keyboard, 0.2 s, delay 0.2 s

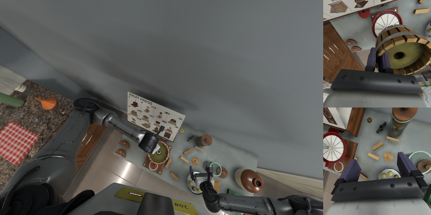R 239 784 -118, -2 77 64, 100 0 3, 94. L -57 685 27, 0 100 -1, 67 -1 -74, 11. Base. Head 11 69. Camera 1023, 0 93 36, 100 0 0

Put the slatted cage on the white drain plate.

L> f28 x11
